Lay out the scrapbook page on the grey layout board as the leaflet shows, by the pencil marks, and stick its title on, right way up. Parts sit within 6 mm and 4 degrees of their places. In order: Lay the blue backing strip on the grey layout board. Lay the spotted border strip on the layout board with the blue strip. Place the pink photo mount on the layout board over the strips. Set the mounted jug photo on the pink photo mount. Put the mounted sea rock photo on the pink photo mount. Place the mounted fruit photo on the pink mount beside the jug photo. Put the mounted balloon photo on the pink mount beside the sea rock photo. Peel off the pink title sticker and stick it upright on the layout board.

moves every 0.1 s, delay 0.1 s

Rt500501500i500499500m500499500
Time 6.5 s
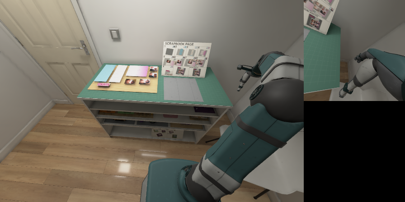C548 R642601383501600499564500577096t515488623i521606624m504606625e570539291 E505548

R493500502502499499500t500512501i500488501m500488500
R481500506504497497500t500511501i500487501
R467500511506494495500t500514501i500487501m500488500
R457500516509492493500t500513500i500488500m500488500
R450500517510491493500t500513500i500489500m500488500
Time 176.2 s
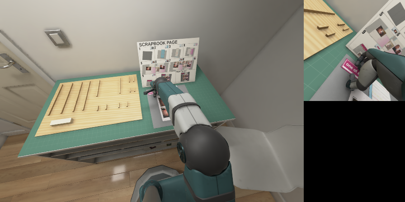C555 R502643375500600502482498598018t516524606i517569607m505545581e526558266 E577555

Rm500499506
hold
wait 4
Rm500497504
Rm500500506
Rm500500507
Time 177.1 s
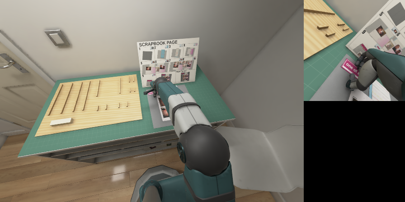C555 R502643375500600502482498598016t516524606i517569607m506542590e526558266 E577555

Rm500502507
Rm500501507
Rm500501506
Rm499501506
Rm499502507
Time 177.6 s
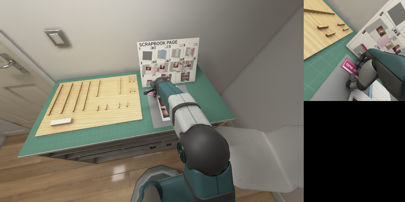C555 R502643375500600502482498598017t516524606i517570607m506543599e526558266 E577555

Rm500503507
Rm500505508
Rm501509510
R500504500499500500500m502514512
Rm498514511
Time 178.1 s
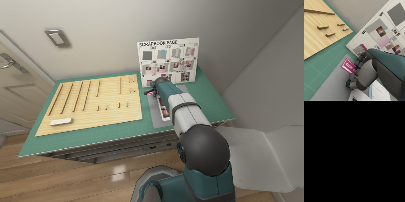C555 R502643375500600503482497598016t517525606i517571609m505541604e526558266 E577555

Rm497515511
Rm497515511
hold
Rm499516510
Rm501516509
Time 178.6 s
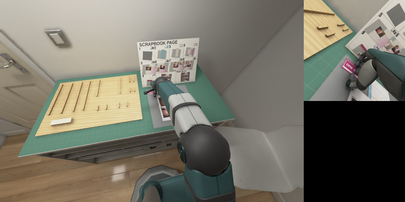C555 R503643376500600503482497598019t517525606i517568607m504549609e526558266 E577555

Rm501516509
Rm503516509
Rm502514508
Rm500513508
Rm498511507
Rm497508507
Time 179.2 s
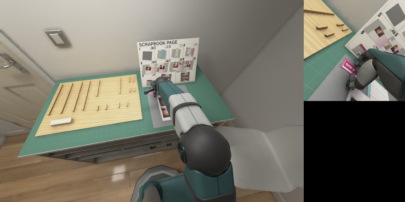C555 R503642376500600503482497598021t517525606i518569607m505553611e526558266 E577555

Rm497506506
Rm497504506
Rm498502505
Rm499502505
Rm501502505
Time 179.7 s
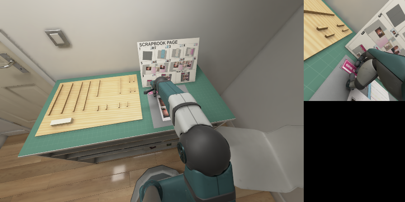C555 R502642376500600503482497598020t517525606i517568607m503551611e526558266 E577555

R500509497500500500500
R500509496502500501500m501504506
R500510496502500501500m502505506
R500511496501500501500m502506506
Rm501506506
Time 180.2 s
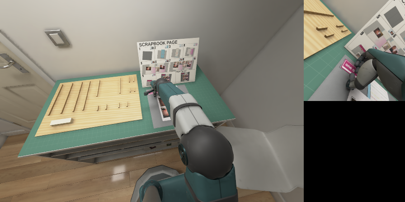C555 R503642376499600507482493598020t517525606i518568607m505552612e526557265 E577555

R499511497499500500500m500506506
Rm498506506
Rm497505506
R499511497497501500500m497505506
R500511497496501500500m497505506
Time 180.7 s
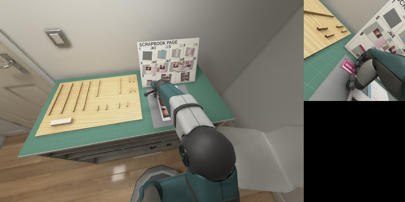C555 R503642376499600509482491598020t517525606i517569607m504552612e526556264 E577555

R500512496496500500500m498504506
R500512496496500500500m500504506
R501512495m502503505
R501512494m502502505
R500513494497500500500m502500504
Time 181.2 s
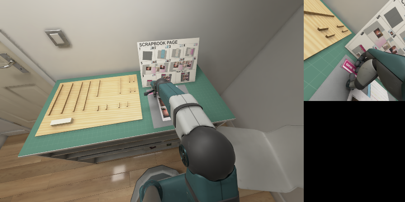C555 R503642375499600506482494598021t517525606i517568607m504554613e526556264 E577555

Rm501497503
R499513495m501496503
Rm500495502
Rm499496503
Rm499498504
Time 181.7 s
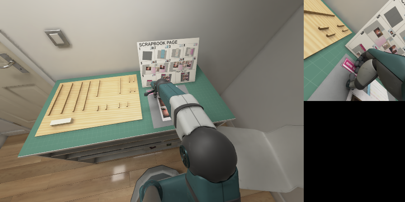C555 R503642374500600505482495598019t517525606i518567607m505550612e526556264 E577555

R500510497t499495500i499508501m502491483
R500505497t500492501i499509501m502499457
R499498498m502503457
R499490499t503494501i499505500m500504478
R500488500t499498500m499500500
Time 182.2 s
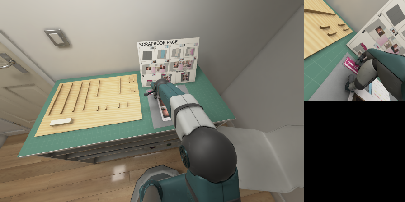C555 R503642373500600504482496598028t517518607i516576608m507546569e527555263 E577555

R500493500i500501500m499498504
Rm500498504
R500500499i500499500m500499502
hold
R501498499
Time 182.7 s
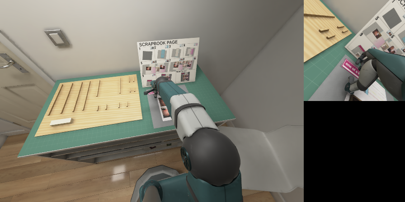C555 R503639372499600503482497598028t516517607i516577607m506544574e527555262 E577555

R504489498501501500500
R510480494503502501500
R520473487507503501500
R530472481510504501500
R537474477511506501500
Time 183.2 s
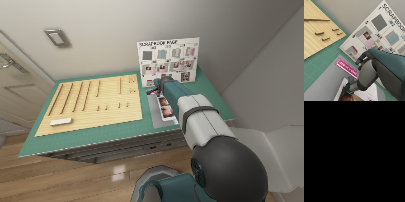C555 R509630369498599511486489598028t516517607i516577607m506544574e529549257 E577555

R539478476512506501500
R541481475513507501500
R543483474513507501500
R543484474513508500500
R543485474513508500500
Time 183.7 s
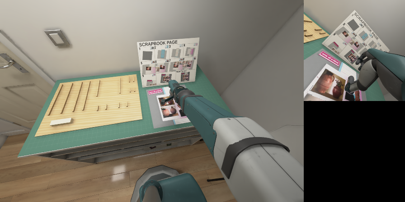C555 R530619357499594534498466594028t516517607i516577607m506544574e536536237 E577555

R543487474513508499500
R544488474513508499500
R544488474513509498500
R543489475513509498500
R542490476513509498500
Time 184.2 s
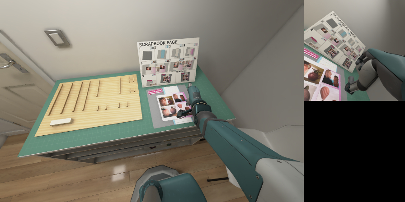C555 R554611342508581558512441580028t516517607i516577607m506544574e540530220 E577555

R539492478512509498500
R532494482509507497500
R523495487506505498500
R513498494503503499500
hold
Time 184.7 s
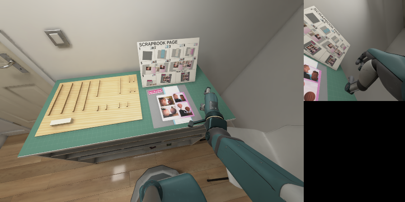C555 R568607334518571568518429569028t516517607i516577607m506544574e541529216 E577555

hold
hold
hold
hold
hold
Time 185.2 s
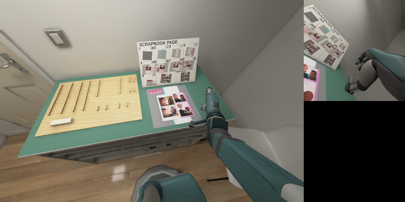C555 R569607334518571568518430569028t516517607i516577607m506544574e541529216 E577555

hold
hold
hold
hold
hold
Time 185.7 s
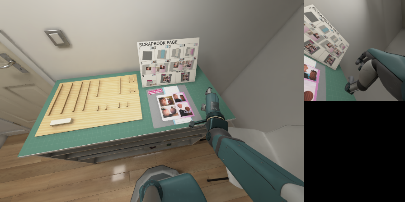C555 R569607334518571568518430569028t516517607i516577607m506544574e541529216 E577555

done
